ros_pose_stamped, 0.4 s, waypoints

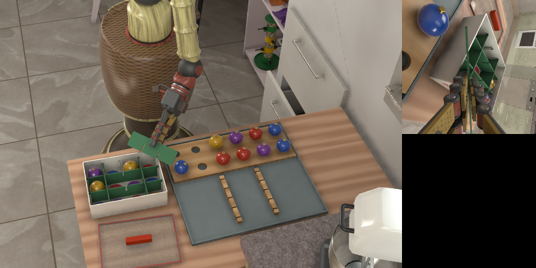R 477 -169 102, 45 -68 -58, 32 -48 82, 2. Base. Camera 1717 -641 1557, -61 32 -73, 43 90 3
pose: {position: {x: 0.4767, y: -0.1691, z: 0.1019}, orientation: {x: 0.849, y: 0.260, z: 0.133, w: 0.440}}
gripper: {position: 0.0020}
base: {forward: 0.0000, left: 0.0000, turn_left: 0.000}

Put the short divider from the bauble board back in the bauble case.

pose: {position: {x: 0.4711, y: -0.1607, z: 0.1366}, orientation: {x: 0.879, y: 0.268, z: 0.113, w: 0.377}}
gripper: {position: 0.0000}
base: {forward: 0.0001, left: 0.0001, turn_left: 0.000}
